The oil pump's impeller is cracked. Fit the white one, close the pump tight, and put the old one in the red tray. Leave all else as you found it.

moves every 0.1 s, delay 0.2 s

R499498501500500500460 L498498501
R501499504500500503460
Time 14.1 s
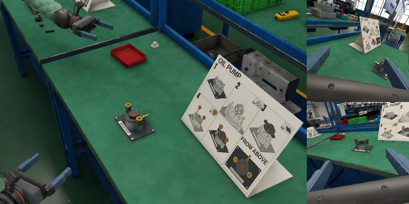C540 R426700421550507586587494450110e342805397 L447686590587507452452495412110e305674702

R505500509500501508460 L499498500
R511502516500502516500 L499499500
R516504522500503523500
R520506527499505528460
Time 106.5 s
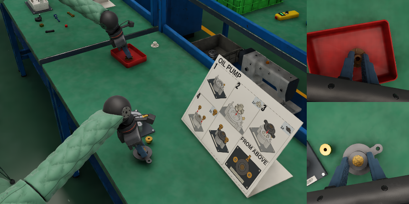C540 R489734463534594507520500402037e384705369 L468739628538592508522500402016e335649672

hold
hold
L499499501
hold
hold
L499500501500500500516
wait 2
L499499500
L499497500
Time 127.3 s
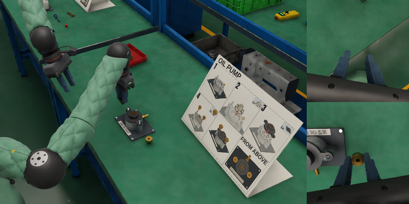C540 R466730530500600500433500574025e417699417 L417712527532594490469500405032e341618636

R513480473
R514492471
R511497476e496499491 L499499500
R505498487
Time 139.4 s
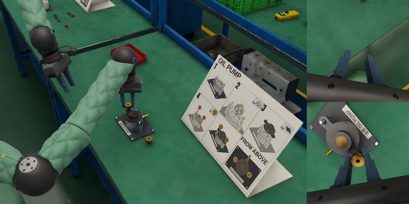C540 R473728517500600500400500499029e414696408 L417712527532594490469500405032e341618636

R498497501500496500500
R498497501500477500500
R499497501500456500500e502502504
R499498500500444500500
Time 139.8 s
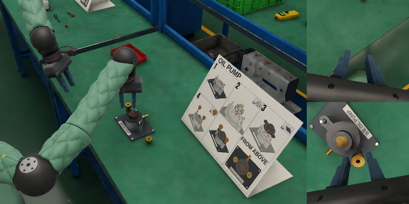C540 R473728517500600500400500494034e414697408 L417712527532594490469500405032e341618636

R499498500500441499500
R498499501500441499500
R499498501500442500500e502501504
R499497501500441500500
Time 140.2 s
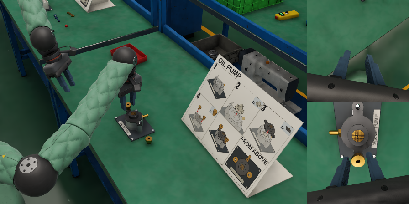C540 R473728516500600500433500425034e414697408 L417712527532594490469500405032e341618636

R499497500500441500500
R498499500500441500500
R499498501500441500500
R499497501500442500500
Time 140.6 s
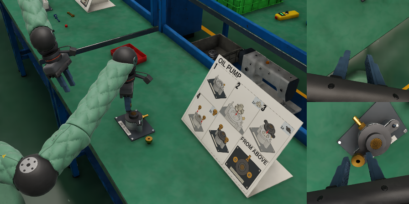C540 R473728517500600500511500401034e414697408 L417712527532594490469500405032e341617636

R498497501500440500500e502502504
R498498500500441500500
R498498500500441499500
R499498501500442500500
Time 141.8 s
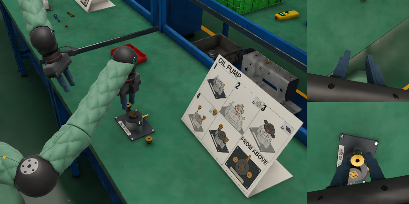C540 R473727517500600500550500587034e414698408 L417712527532594490469500405032e341617636

R499498500500440500500
R499498501500441500500e502501504 Le505506499
R499497501500445500500
R499497501500463500500
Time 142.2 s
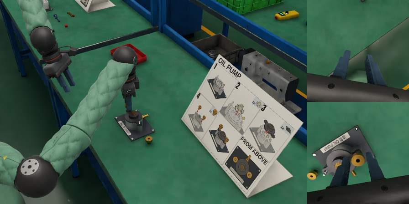C540 R473727516500600500469500595034e414699408 L417712527532594490469500405032e341617636

hold
hold
R498498500500500499466
hold
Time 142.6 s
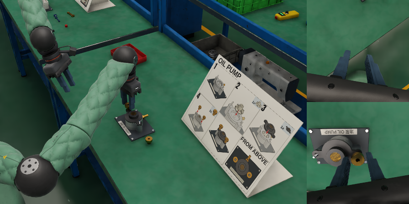C540 R473727517500600500432500574034e414698409 L417712527532594490469500405032e341617636

hold
hold
R499498501499504500500
R499498501500524500500
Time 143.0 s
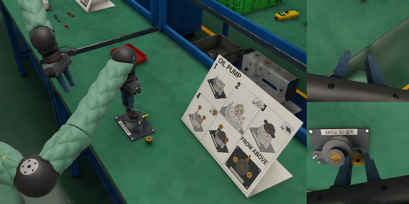C540 R473727517500600500432500574025e414698408 L417712527532594490469500405032e341617636

R499499501500545500500
R499499501500557500500
R499499501500558500500e502500503 Le505506499
R499499501500559500500
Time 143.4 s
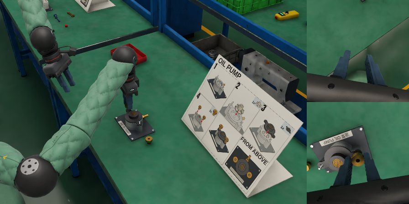C540 R473727517500600500468500595025e414698409 L417712527532594490469500405032e341617636

R499499501500559500500
R499499501500559500500
R499499501500560500500
R499499501500560500500e502501504
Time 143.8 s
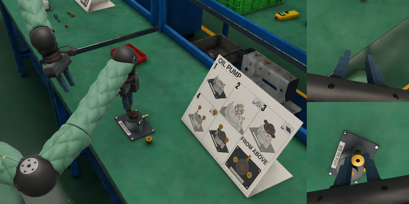C540 R473727517500600500549500587025e414698408 L417712527532594490469500405032e341617636

R499499501500559500500
R499499501500558500500
R499499501500558500500
R499499501500558500500e502500504
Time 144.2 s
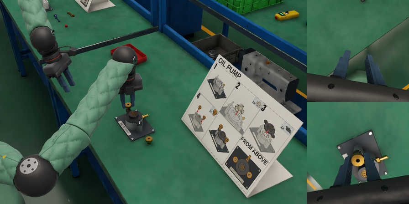C540 R473727517500600500598500521025e414698408 L417712527532594490469500405032e341617636

R499499501500560500500
R499499501500559500500
R499499501500559500500
R499499501500558500500
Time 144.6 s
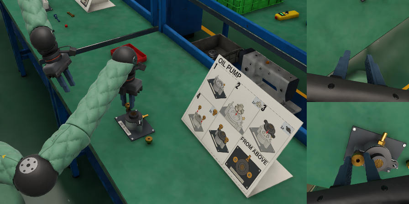C540 R473727517500600500581500442025e414697408 L417712527532594490469500405032e341617636

R499499501500559500500e502500504
R499499501500559500500
R499499501500559500500
R499499501500558500500
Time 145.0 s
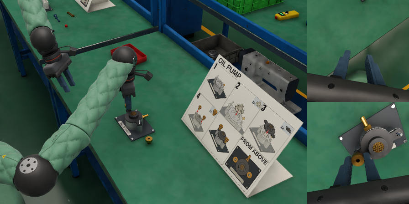C540 R473727517500600500511500401025e414697408 L417712527532594490469500405032e341617636

R499499501500559500500e502500504
R499499501500560500500
R499499501500560500500
R499499501500560500500
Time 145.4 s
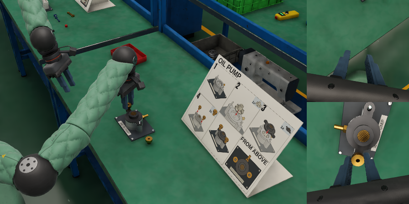C540 R473727517500600500434500424025e414697408 L417712527532594490469500405032e341617636

R499499501500555500500
R499499501500535500500
R499499501500515500500
hold
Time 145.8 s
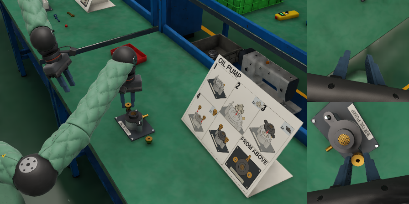C540 R473727517500600500400500494025e414697408 L417712527532594490469500405032e341617636

hold
R499499501500499500510
R499499501500499500509
hold
hold
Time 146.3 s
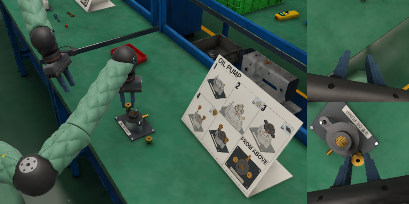C540 R473727517500600500400500500025e414697408 L417712527532594490469500405032e341617636

R498498500500496500500
R498497500500477500500e502500504
R499497500500456500500
R499498501500444500500
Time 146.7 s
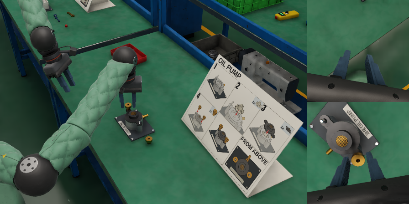C540 R473728517500600500400500494034e414697408 L417712527532594490469500405032e341617636

R499499501500441500500
R498499501500441500500e502502504
R498498500500441500500
R498497500500440500500
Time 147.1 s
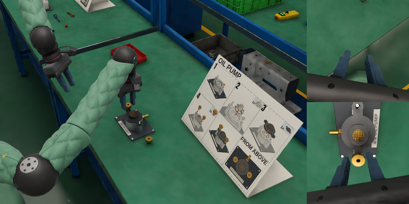C540 R473728517500600500433500426034e414697408 L417712527532594490469500405032e341617636

R499498500500440500500
R499498501500441500500
R499498501500441500500e502502504
R499498501500442500500
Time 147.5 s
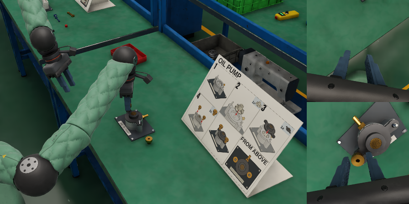C540 R473727516500600500511500401034e414697408 L417712527532594490469500405032e341617636

R499498500500441500500
R498498501500441500500
R498498501500440500500e502503504
R499499501500442500500
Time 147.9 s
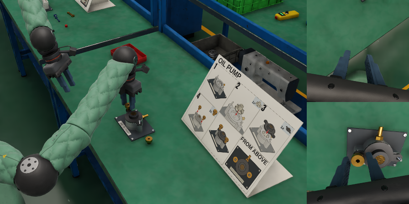C540 R473727517500600499581500442034e414697409 L417712527532594490469500405032e341617636

R499498500500442500500
R499498500500440500500
R499498500500442500500e502500504
R499499501500442500500
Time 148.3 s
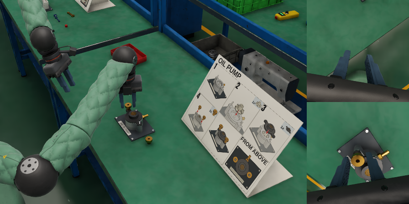C540 R473727517500600500598500521034e414698409 L417712527532594490469500405032e340617636

R499498501500441500500
R498498501500440500500
R498498500500441500500
R499498500500442500500
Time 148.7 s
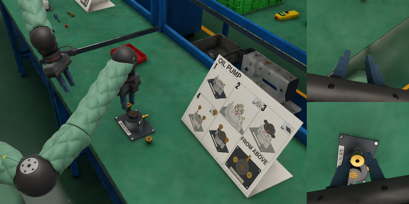C540 R473727517500600500550500587034e414698408 L417712527532594490469500405032e340617636

R499498500500441500500e502501504
R499498501499441500500
R498498501499445500500
R498499501500464500500
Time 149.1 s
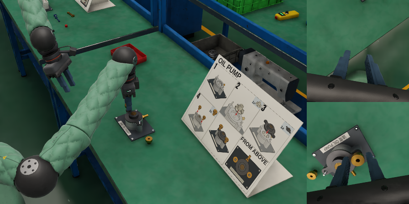C540 R473727517500600500469500595034e414698408 L417712527532594490469500405032e340617636

hold
R499498500500498500500
R499498500499500500466
R499498501
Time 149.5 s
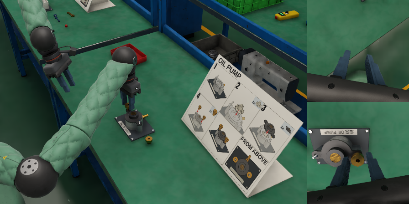C540 R473728517500600500432500574034e414698408 L417712527532594490469500405032e341617636

hold
hold
R499498501500504500500
R499498501500524500500
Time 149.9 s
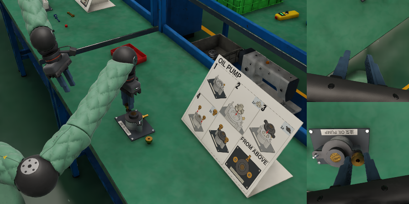C540 R473728517500600499432500574025e414698409 L417712527532594490469500405032e341617636

R499498501500545500500
R499498501500557499500e502501504
R499498501500558499500
R499498501500558499500
